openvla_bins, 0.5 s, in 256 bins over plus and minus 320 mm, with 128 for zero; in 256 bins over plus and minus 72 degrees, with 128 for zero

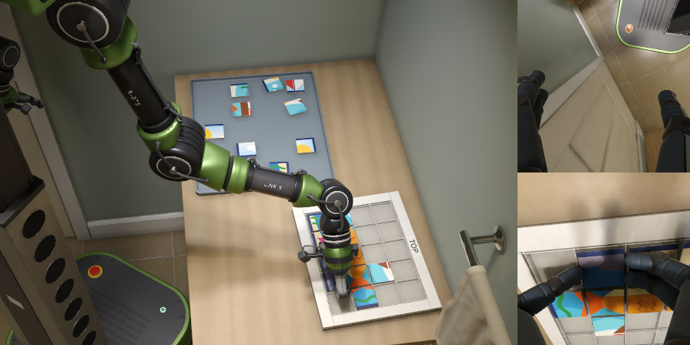R 171 246 1616, 1 61 79, -18 -78 60, 44, tips 0 -31 130, 12 30 130, -12 30 130. L -609 -120 1789, 10 45 89, -45 82 -36, 126, tips 0 75 145, 12 -74 147, -12 -74 147. Base. Camera 2253, 0 -61 -79

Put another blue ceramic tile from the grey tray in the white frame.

123 110 128 132 144 139 104 128 126 129 128 130 129 128 130 129 128 128 128 128 128 128 255 128 128 128 128 128 128 128 128 128 128 128 128
